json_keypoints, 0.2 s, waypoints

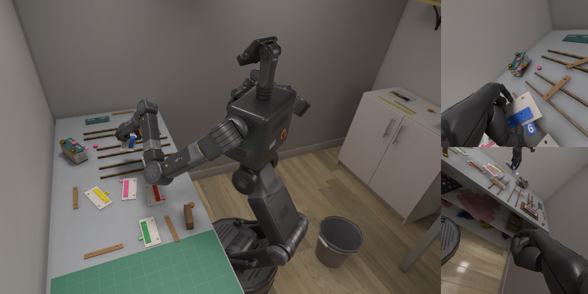R 329 -381 967, -1 0 -100, 65 76 0, 0, tips 33 78 94, 29 110 121, 6 40 64, -10 38 58, -22 38 54. L 544 251 967, 7 -7 -99, -71 -70 0, 33, tips 15 -14 113, 15 -80 114, 6 -45 65, -10 -42 57, -22 -41 52. Base. Camera -430 938 1811, 43 -67 -61, -81 -58 6
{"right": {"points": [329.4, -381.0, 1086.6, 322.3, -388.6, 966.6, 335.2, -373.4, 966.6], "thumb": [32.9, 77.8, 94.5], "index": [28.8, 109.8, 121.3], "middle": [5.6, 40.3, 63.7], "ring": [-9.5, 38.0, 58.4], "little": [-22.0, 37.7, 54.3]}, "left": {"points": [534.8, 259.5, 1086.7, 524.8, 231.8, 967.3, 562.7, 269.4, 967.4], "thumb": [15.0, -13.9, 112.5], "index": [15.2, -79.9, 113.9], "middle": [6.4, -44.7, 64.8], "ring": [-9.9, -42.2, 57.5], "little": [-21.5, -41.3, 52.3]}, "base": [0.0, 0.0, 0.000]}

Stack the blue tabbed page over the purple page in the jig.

{"right": {"points": [329.6, -381.8, 1086.2, 322.5, -389.1, 966.2, 335.5, -373.9, 966.2], "thumb": [32.6, 78.3, 94.9], "index": [29.0, 110.2, 121.7], "middle": [5.6, 39.5, 64.4], "ring": [-9.6, 38.0, 58.3], "little": [-21.7, 37.9, 54.6]}, "left": {"points": [555.6, 209.7, 1085.8, 555.6, 185.7, 966.7, 577.5, 217.0, 966.5], "thumb": [15.0, -16.9, 112.2], "index": [15.1, -77.3, 114.1], "middle": [6.4, -44.8, 64.8], "ring": [-10.1, -41.9, 57.3], "little": [-21.1, -41.1, 52.7]}}
